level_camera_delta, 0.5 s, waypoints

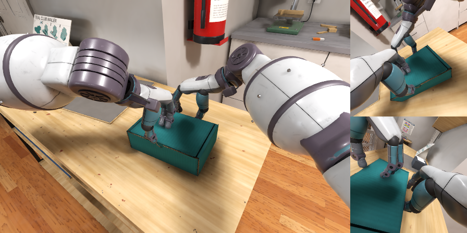R 25 381 493, -22 98 3, -81 -20 56, 50, tips 23 23 154, 30 93 155, 6 93 154. L -55 346 382, 0 100 2, -47 2 -88, 45, tips 21 -26 152, 29 -91 154, 6 -92 154. Base. Camera 441, -2 62 79, 100 3 0

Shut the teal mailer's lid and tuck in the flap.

R500500500500500500501t498500500i500500500m500500500 L500505499498500501512t500506501i501491501m500497501 B500500500
